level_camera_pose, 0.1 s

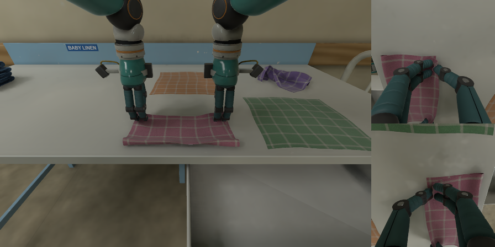R 90 233 384, 2 100 0, -1 0 -100, 1, tips 0 -10 145, 12 9 146, -12 9 146. L -119 234 390, 0 100 0, 0 0 100, 2, tips 0 10 146, 12 -9 146, -12 -9 147. Base. Head 0 34. Camera 1059, 0 56 83, 100 0 0
R523558346502600500499500400001t500500500i500500500m500500500 L470559347500600500500500600002t500500500i500500500m500500500 B500500500 E500500

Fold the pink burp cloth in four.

R523558346502600500499500400015t500491500i500508500m500508500 L470559347500600500500500600015t500508500i500492500m500492500 E500499
